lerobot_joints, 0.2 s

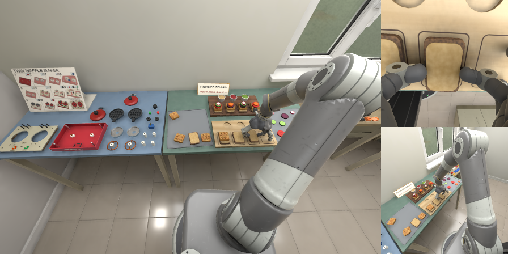R joints 38 34 17 110 -30 44 66, 530 -216 40, 0 -4 -100, 7 -100 4, 45, tips 0 -37 159, 30 96 176, 0 31 160, -30 96 176. Torso joints 766. Base. Camera 15 159 778, 61 2 -79, 4 -100 0
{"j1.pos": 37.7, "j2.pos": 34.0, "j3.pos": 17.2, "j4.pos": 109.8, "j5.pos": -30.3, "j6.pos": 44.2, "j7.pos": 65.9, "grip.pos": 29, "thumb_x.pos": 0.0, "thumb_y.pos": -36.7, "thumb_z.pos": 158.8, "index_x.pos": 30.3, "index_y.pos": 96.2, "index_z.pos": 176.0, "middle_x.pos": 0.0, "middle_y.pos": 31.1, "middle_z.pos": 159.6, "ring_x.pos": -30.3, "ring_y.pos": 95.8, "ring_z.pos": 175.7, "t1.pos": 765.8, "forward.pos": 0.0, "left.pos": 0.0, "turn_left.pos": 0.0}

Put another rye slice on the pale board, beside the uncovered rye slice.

{"j1.pos": 37.5, "j2.pos": 34.6, "j3.pos": 16.8, "j4.pos": 109.8, "j5.pos": -30.4, "j6.pos": 43.3, "j7.pos": 66.4, "grip.pos": 19, "thumb_x.pos": 0.0, "thumb_y.pos": -33.5, "thumb_z.pos": 157.6, "index_x.pos": 30.3, "index_y.pos": 102.9, "index_z.pos": 172.4, "middle_x.pos": 0.0, "middle_y.pos": 27.6, "middle_z.pos": 158.1, "ring_x.pos": -30.3, "ring_y.pos": 102.4, "ring_z.pos": 172.1, "t1.pos": 765.9, "forward.pos": 0.0, "left.pos": 0.0, "turn_left.pos": 0.0}
